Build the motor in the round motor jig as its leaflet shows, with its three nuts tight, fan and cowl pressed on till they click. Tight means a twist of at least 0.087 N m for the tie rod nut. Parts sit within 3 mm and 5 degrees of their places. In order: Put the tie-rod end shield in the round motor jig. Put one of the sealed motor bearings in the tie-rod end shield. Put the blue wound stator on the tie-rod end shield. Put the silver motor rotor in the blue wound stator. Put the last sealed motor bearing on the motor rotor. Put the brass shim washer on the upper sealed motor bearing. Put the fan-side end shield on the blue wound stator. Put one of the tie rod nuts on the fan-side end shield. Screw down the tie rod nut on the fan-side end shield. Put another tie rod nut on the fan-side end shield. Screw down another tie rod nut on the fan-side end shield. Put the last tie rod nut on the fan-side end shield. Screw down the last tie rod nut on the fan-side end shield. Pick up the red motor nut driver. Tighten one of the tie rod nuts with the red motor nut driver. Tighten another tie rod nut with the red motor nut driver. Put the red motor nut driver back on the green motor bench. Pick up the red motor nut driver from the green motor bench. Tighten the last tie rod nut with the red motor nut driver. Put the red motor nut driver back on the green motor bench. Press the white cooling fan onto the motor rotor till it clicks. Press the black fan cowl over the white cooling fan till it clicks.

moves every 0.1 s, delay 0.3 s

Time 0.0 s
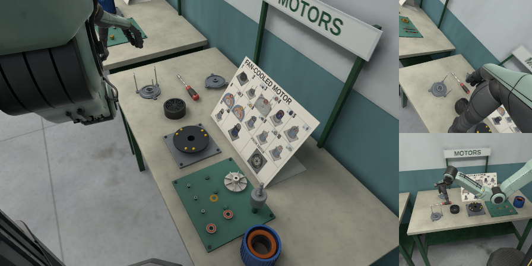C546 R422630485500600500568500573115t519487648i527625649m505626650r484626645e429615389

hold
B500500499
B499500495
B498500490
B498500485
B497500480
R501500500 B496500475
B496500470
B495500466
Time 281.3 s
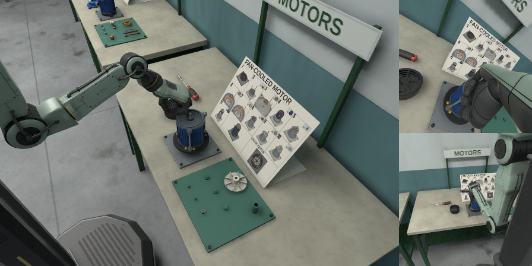C546 R476673443500600500600500508000t522543628i525566631m508554578r487551570e380628383

R500501500500488500500t500497500
R501500500500478500500i500502500
R500500500500473500500t500499500
R500500500500473500500t501501500i500502500m500499501r500500501
R501500500501473500500i499502500m500499505r500499504
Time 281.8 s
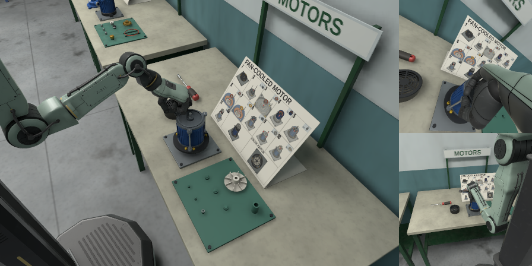C546 R476673444500600500598500520000t521541628i525568631m508553580r487550571e379628382

R502499501501472500500m500499506r500499505
R502500501500472500500t500501500i499501500m500500506r500499505
R501500501500472500500m499501505r500499504
R501500500500471500500
R500500500500469501500
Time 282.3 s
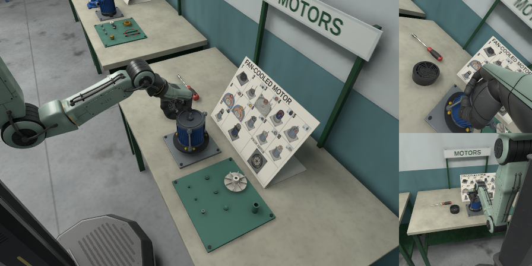C546 R476673444500600500574500567001t522541628i525571631m508552585r487549576e381628383

R501500501500467501500
R501500502500464501500
R500500502500461501500
R500500502500459501500
R500501502499456501500t500501500
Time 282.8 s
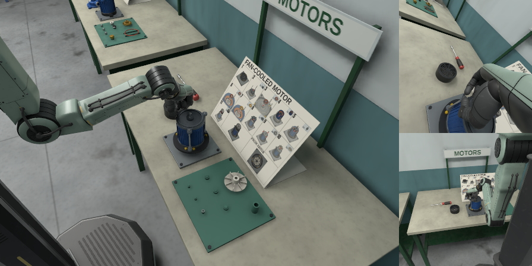C546 R476673444501600500524500597001t522542628i524571631m508553589r487548579e395627387

R500500502499456501500t500500501i500498500m500500501r500500501
R500500501499471501500t500500501i501495500
Rt499499500i500495500
Ri500495500
Rt500501500i500499499
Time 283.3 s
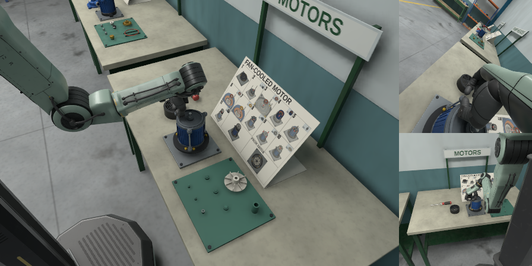C546 R476673445501600501449500586000t523542629i524570631m508553589r487548579e415621394

Rt501504499i501497498m500500499r500500499
Rm500500497r500501497
Ri500496498m500500496r500500497
Rr500501497
R500500500500503500500m500500498
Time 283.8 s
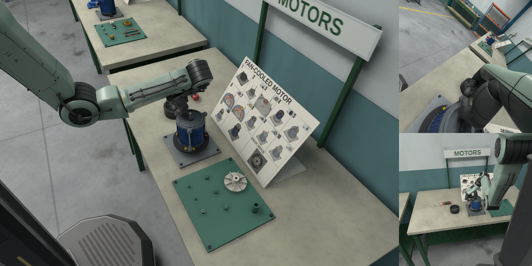C546 R476673445500600500446500584000t522543628i525566631m508553589r487548579e416621395

R501501499500519500500r500501498
R501501499500537500500t500504498i501496498m500500498
R500501498500544500500
R499501498501544500500t500506498i501495498m500500498r500500498
R499501498500542500500
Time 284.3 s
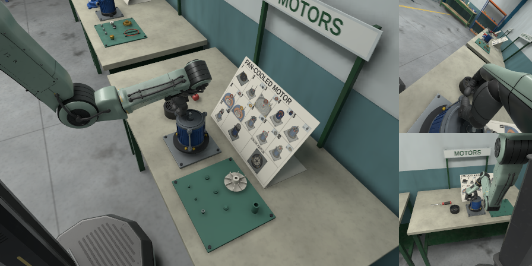C546 R476673445500600499464501593000t523543628i525566630m508553585r487549575e409624392

R499501499500538499500t501507497i501494497m500500498r500500498
R498501499500534499500t501508496i501493496m500500497r500501498
R498501499500533499500
R498501499500531499500t502509496i502492496m500500498r500501498
R498501500500529499500
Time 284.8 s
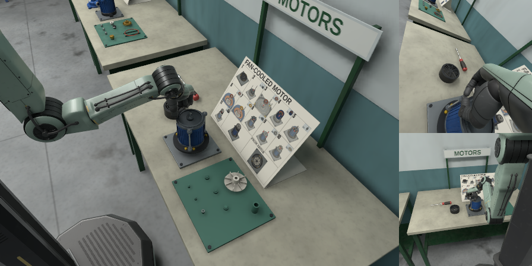C546 R477673444499600500540501592000t522543629i525566631m508553582r487550573e388628385

R498501500500528500500t502510495i502490495m500501498r500500498
R498501500500528500500
R498501501500528500500t501511495i501489494m500501498r500501498
R498501501500528499500
R498501501499528499500
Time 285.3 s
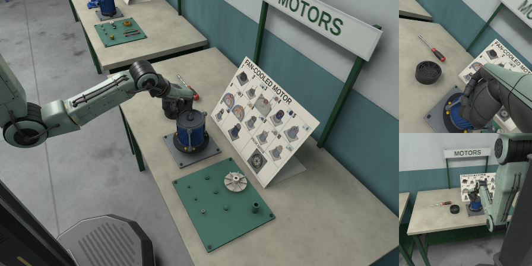C546 R476673443499600500583501556000t522543629i525566631m508553579r487551570e379628382

R498501501499527500500t502510495i502490494m500500499r500500499
R498501501500518500500t501504498i501496498
R499501501500506500500t500499500i500500499m500500501r500500501
R499501502500499501500i500501500m500500501r500500501
R499501502500497501500t500498500
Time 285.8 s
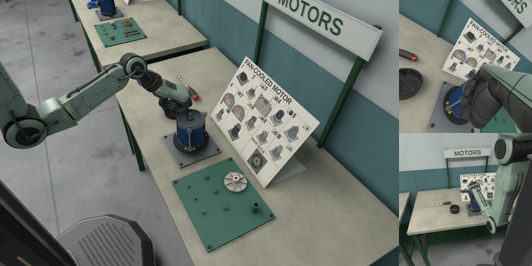C546 R476672443500600500600500509000t521543629i525566631m508554577r487552568e380628383

R500501500499489500500t500498500i500501500
R500500500500479500500t500497500i500502500
R500500500500474500500t500499500
R501500500500472500500
R502500500501472500500t500501500i499502500m500499503r500499503
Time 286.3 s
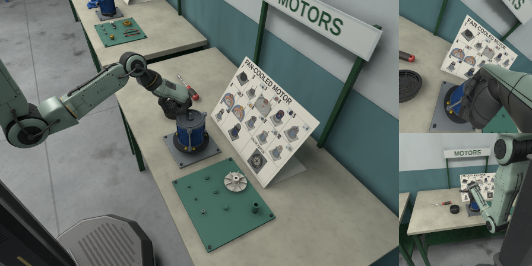C546 R476673444500600500598501519000t521541629i525568631m508554578r487552569e379628382

R501500501501473500500t501501500m500499506r500498506
R501500501500473500500t501501500i500501499m500500507r500497508
R501500500500472500500m500502505r500499506
R501499501501470500500m500500503r500499504
R500500501500469500500t500501500m500500502
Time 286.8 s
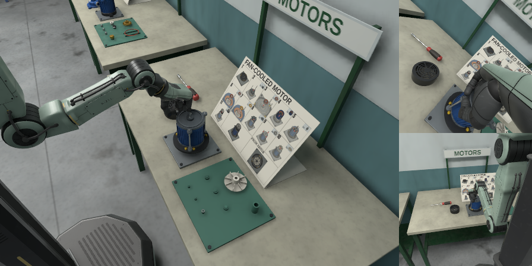C546 R476673444500600500575500566002t522541629i524571631m508553582r487550573e381628383

R501500501500468501500
R501500501500465501500m500499502
R501500501500461501500
R500501501499459501500
R500500502499456501500
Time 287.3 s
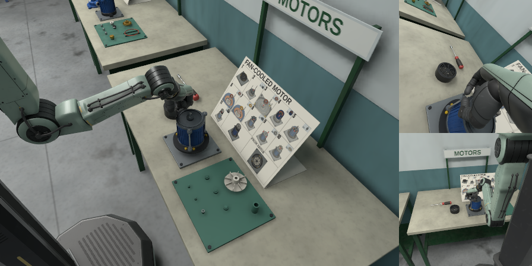C546 R476673444500600500526500597001t522542629i524571630m508554586r487548578e394627387

R499500502500455501500i500499500m500500502r500500502
R500500502500470501500t499500500i500496500
R500500501i500495500r500500501
R500500500499500501500i500495500
R499501500499504501500i501495500
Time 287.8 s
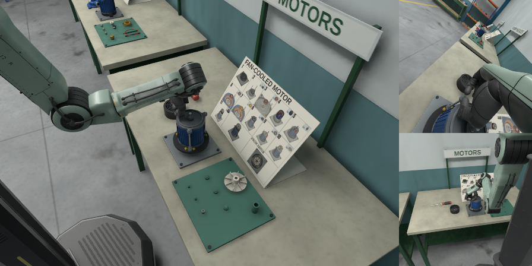C546 R476673445501600501450499587000t523542629i524570630m508552589r487548579e415621394

R500501499499518500500t500501499i500499499
R501501498499535500500t501506497i501496497m500500497r500500498
R500501498500544500500t501505498i500497498m500499496r500500496
R499501498500544500500t501506498i501496498
R499500498500542499500m500500496r500500496
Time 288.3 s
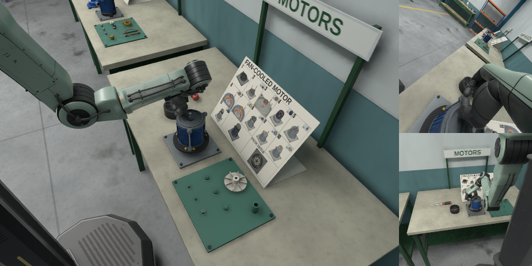C546 R476673445500600499464501593000t522542628i525566631m508552590r487548580e409624392

R499501499500538499500t501507497i501494497
R498501499500535499500t502508497m500500497r500501497
R498500499500533499500i501493497m500500497
R498501500500531499500
R498501500500529499500t502509496i502491496m500501497r500501498
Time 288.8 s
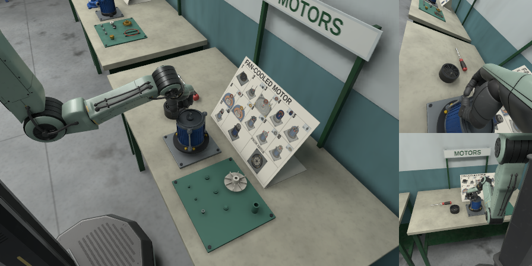C546 R477673444499600499539501592000t522543629i525566631m508552583r487548574e388628386

R498501500500528500500t502510495i502491495r500501497
R498501501500528500500
R497501501500528499500t502511494i502490494m500501498r500501498
R497501501500528499500
R497501502500528500500t502512494i501489494m500501497r500501498
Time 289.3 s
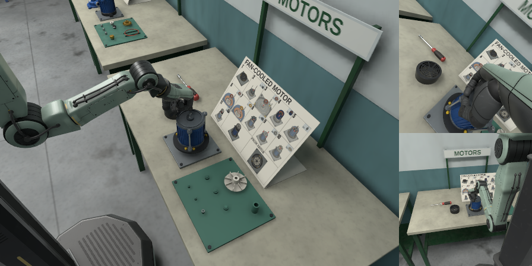C546 R476673443499600500583501556000t522543629i525566631m508553580r487550570e379628382

R498501502499527500500
R498501502499519500500
R499501502500508500500
R499501502500502500500
hold
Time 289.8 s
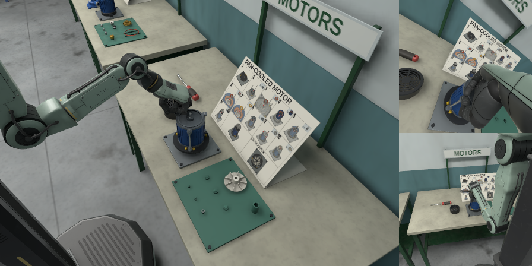C546 R476673443500600500600500509000t521543629i525566631m508554576r487551568e380628383

Rt503511495i502490494
Rt501505498i501495498
R499501502500498500500t500499500i500500501
Ri500501500
R499501501499497500500
R500501501499490500500t500498500i500501499
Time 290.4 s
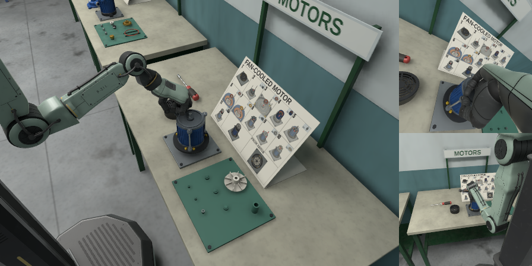C546 R476673443500600500600500506000t521544629i525566632m508554576r487551568e380628383

R500500500500480500500t500497500i500502500
R500500500500474500500i499503500
R501500500500472500500t500499500
R501500500501472500500t500501500m500500501r500500501
R501499501501473500500t501501500m500499506r500498505
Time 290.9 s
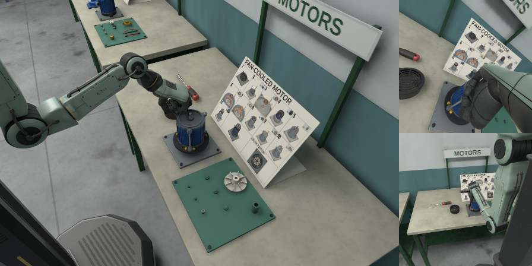C546 R475673444500600499596500528001t521541629i524569631m508554576r487551568e379628382

R501499501501473500500t501501500m500498509r500499506
R501500500500472500500t501501500i500500499m500498509r500499506
R501500500500471500500m500500507r500499506
R501500501500469501500m500500503r500499505
R501500501500468501500m500500503r500499504
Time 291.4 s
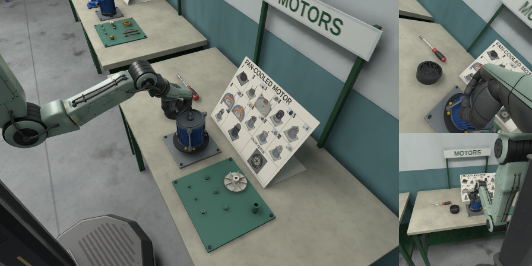C546 R476673444500600500569500573001t522541629i524571632m508552583r487550573e382628384

R501500501500465501500m500500502
R500500501500461501500
R500500502500459501500
R500500502500457501500
R500500502499455501500i500499500
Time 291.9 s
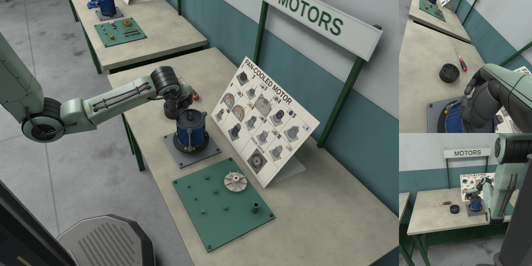C546 R476673445500600500513500599001t522542629i524571631m508552589r487549579e398626388

R500500501499468501500i501496500
Ri501495500
Ri501495500
R499501500500503500500i500495500
R500501500500517500500t500502499i500499499
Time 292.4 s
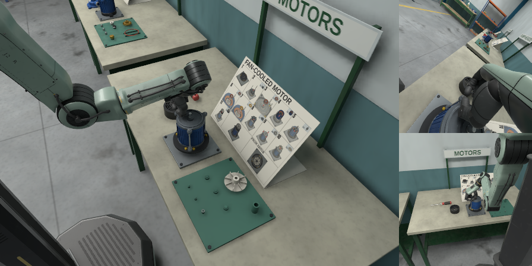C546 R476673445500600500447500585000t522542628i525569631m508552589r487549579e415621394

R500501499499534500500t501504498i501497497m500500497r500500498
R500501498500543500500t501505498i501497497m500500496r500500496
R499501498500544500500t501507498i501495498
R499501498500543500500m500500496r500500497
R498501499500539499500t501508497i501493497m500500496r500501497
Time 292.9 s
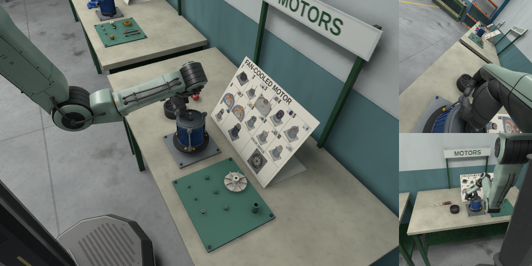C546 R476673445500600499478501598000t522542628i525566630m508552588r487549578e404625390

R498501499500535499500m500500496r500501497
R498501499500532499500t502509496i501492496m500500497r500501497
R498501500500531499500
R498501500500530499500t502510495i502491495m500501497r500501498
R498501500500528499500
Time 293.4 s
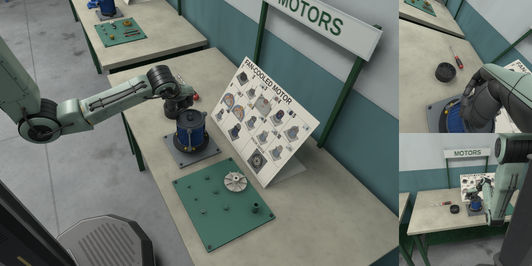C546 R476673444499600500550501587000t521543629i525566631m508552582r487550573e386628385

R498501500500528500500t502511495i502490494m500501497r500501498
R498501501500528500500
R498501501500528499500t502512494i501489493m500500498r500501498
R498501501500528499500
R498501501499528500500t503511495i502489494
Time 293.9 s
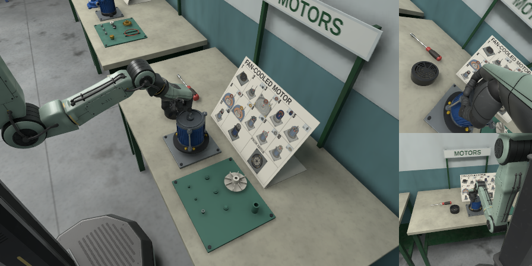C546 R476673443499600500588501548000t521543629i525566631m508554578r487551570e379628382

R498501501499520500500t501505497i501494497
Rt500499500i500499500m500500501r500500501
R499501502500500500500i500501500
R499501502500498500500t500499500
R499501501500491500500t500498500i500501500
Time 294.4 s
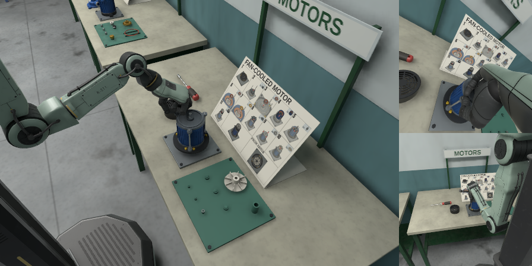C546 R476673443500600500600500506000t521543629i525566631m508553576r487552568e380628383

R500500500500480500500t500497500i500502500
R501500499500474500500t500498500i500502500
R501500499500473500500t501500500i500502499
R501500501501473500500i500502500m500500502r500499501
R501499502501472500500m500499504r500498504
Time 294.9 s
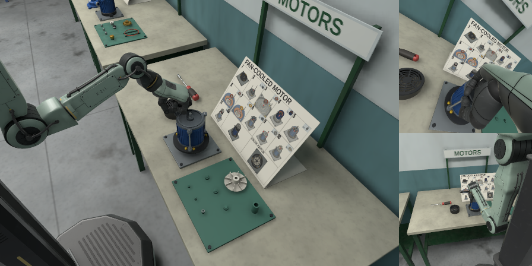C546 R476673444500600499596500527001t521541629i524569631m508553577r487552569e378628382

R501499501500472500500i500501500m500500507r500497507
R501500500500473500500m500500507r500498507
R501500500500471500500m500500507r500499506
R501500501500469501500
R501500501500468501500m499500503
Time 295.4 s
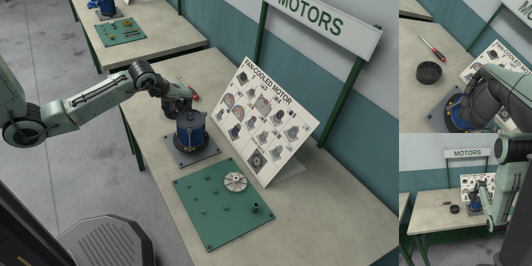C546 R476673444500600499569500572001t522541629i524571631m508553583r487549575e382628384

R501500501500465501500r500500501
R500500501500462501500t501501500
R500500501500460501500
R500500501500457501500
R500500502499454501500i500499500m500500501
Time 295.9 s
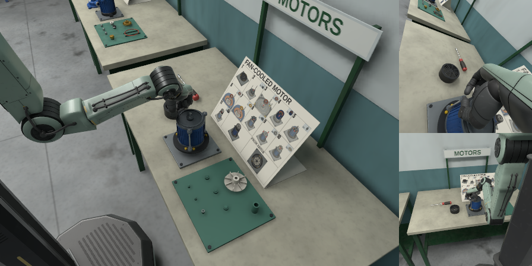C546 R476673445500600500514500599002t522541629i524571631m508553589r487548579e398627388

R500500502499466501500t499500500i500496500
R500500501499485501500t499499500i500495500
Ri500495500
Ri500494499
R500501500500501500500t500502500i501498499
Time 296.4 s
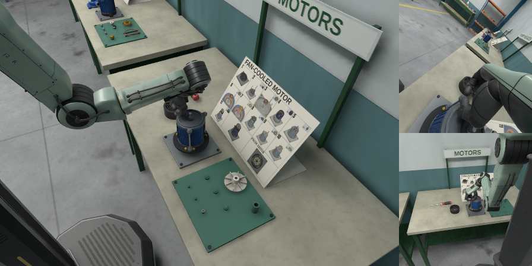C546 R476673445500600500447500585000t523542628i525569631m508553590r487548580e416621395

Rt500505499i501497498m500500498r500500498
Rm500500496r500500497
Rt500506498i500495497r500500496
R500501500500501500500m500500496r500500496
R501501499500514500500t500506497i501494496m500500496
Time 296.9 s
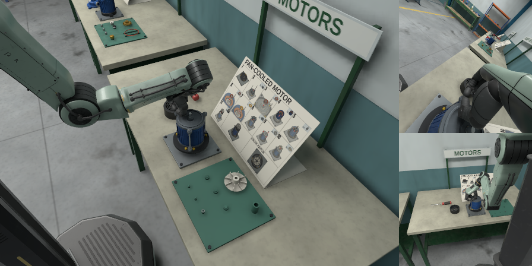C546 R476673445500600500446500584000t523543629i525566631m508553589r487548579e416621395

R501501499500533500500t501507497i502493496r500501497
R501501498500543500500m500500496
R500501498500545500500t501508496i502492496r500501498
R499501498500543500500t501509496m500500497r500501498
R498501499500539500500i501491495r500501498
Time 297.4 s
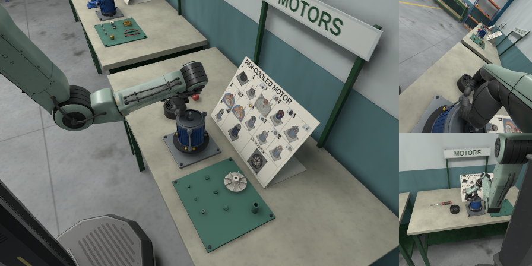C546 R476673445500600500476500597000t523543629i525566631m508553582r487549573e405625390

R498501499500536499500
R498501499500534499500t501510495i501490494m500501498r500501498
R498500499500531499500
R498500500500529499500t501511494i501489493m500501498r500501498
R498501500500529500500
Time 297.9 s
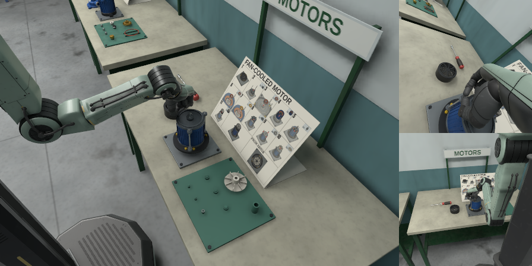C546 R477673444499600500549501587000t523543629i526566631m508553579r487551571e386628385

R498500500500522500500t501506497i501494497
R499500500500509499500t501500500i501500500m500500501r500500501
R499501501500500499500t501499500
R499501501500498500500i501501500
R499501501500492500500t500498500i500502500
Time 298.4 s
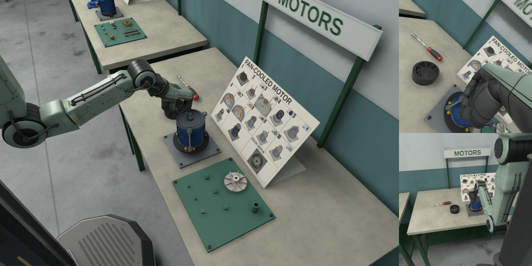C546 R476673443499600500583501555000t522543629i525566631m508554577r487552568e379628382

R500500501500481500500t500498500i500502500
R501500500500474500500t500498500i500503500
R502500500500471500500t500499500i500503500m500499502r500499502
R501500501500468501500t500501500i499502500m500499506r500498505
R501499501500466501500m500499509r500499506
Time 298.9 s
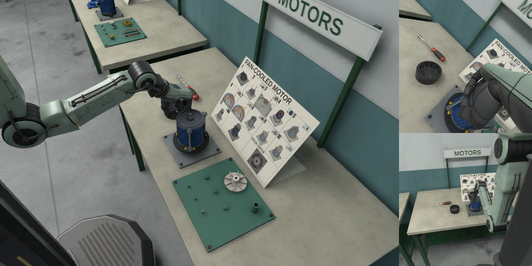C546 R476673444500600500570500571001t522541629i526568631m508554578r487552569e382628383

R501499501500464501500m500500507r500499506
R500500501500462501500t500501500i499499500m500500506r500499506
R500500501500472501500t500504500i500496500
Rt500501500i500494500
Ri501494500
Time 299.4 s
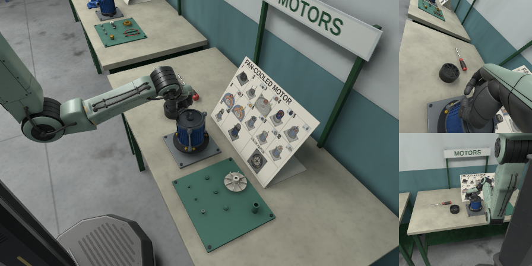C546 R476673444500600500514500599001t522541629i525571631m508553587r487550576e398627388

R499500500500502500500i500499499
R500500500500513500500t500504498i501497497m500500499r500500499
R500501499500528500500m500500497r500500497
R500500499500536500500t501505498m500500496r500500496
R499500499500536500500i501496498m500500496
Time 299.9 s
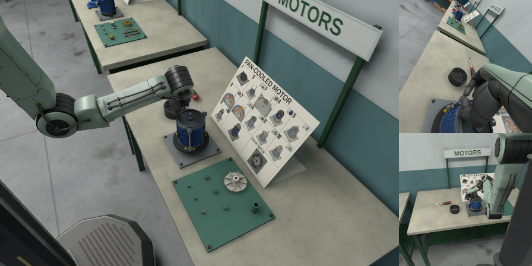C546 R476673445500600500500500600000t522542629i525566631m508553589r487549580e399626388

R499500499500534499500t501506498m500500497r500500497
R499500499500532499500i500494498m500500497r500501497
R499500500500530499500t501507497i500494497m500500497
R499500500500529499500r500501498
R499500500500520499500t501503498i501497498m500500499r500499500
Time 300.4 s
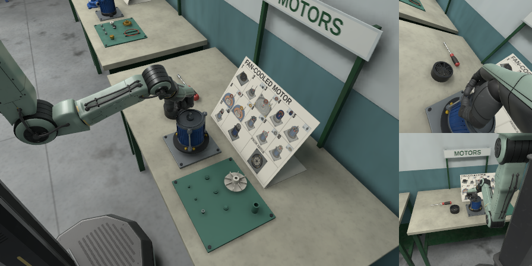C546 R476673444499600500559501580000t522543629i525567631m508553584r487549575e383628384

Rt500500499i501500500m500500502r500499501
R499501501500500500500t500499500i500501500
R499501501500498500500t500499500
R500500500500491500500t500498501i500502500
R501500500500480500500t500498500i500502500
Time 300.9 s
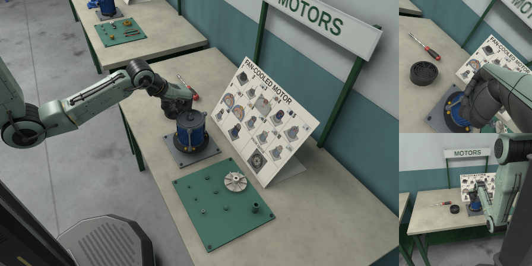C546 R476673443500600500583500556000t522543629i525567631m508553583r487549574e379628382

R501500501500473500500t500499500
R501500501500471500500i499502500m500500503r500500503
R501500501500468501500t500501500m500500504r500500504
R501499501500466501500m500500503r500500504
R501499501500464501500m500500503r500500503
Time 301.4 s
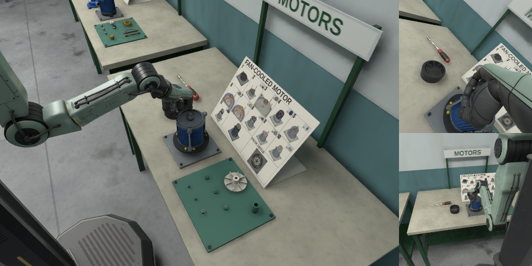C546 R476673444500600499561500579001t522541629i525569631m508553584r487549574e384628384

R500500502500462501500t500501500i500499500m500500503
R500500501501473501500t500505500i500495500m500500502
Rt500501500i501494500
Ri501494500
R499500501t500501499i500498499
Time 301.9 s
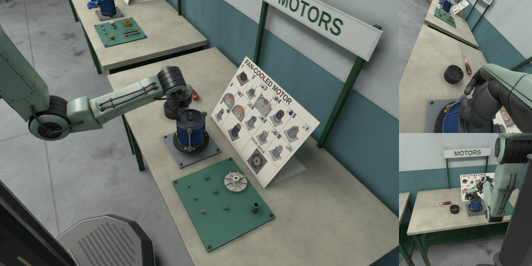C546 R476673445501600500500500600001t522542629i524570631m508552589r487549579e401626389

R499500501499500500500t501505498i501497497m500500498r500500499
R500501500m500500497r500500497
Rt502506498i501496498m500500496
R500500500m500500496r500500497
Rt501506498i501495498m500500497r500501497
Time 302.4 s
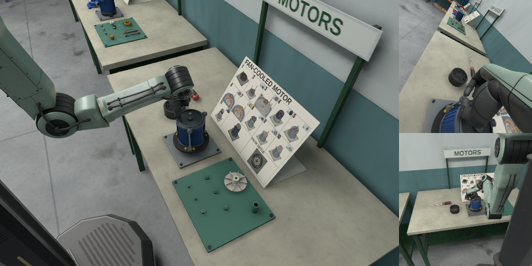C546 R476673445500600500496500600000t522543629i525566631m508553588r487549579e401626389

Rt501507497i501494497m500500497r500501497
Rm500500497r500501497
Rt501508496i501493496m500500497r500500497
Rt501509496r500500498
Ri501492496m500500498r500500498
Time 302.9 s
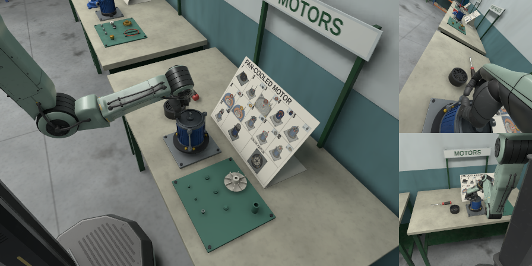C546 R476673444500600500496500600000t522543629i525567631m508553583r487550574e401626389

R500501500500505500500t501510495i501491495m500501498
R500501499500520500500
R500501499500534500500t501511495m500501498r500501498
R500501499500537500500t501512494i502490494
R500501499500535499500
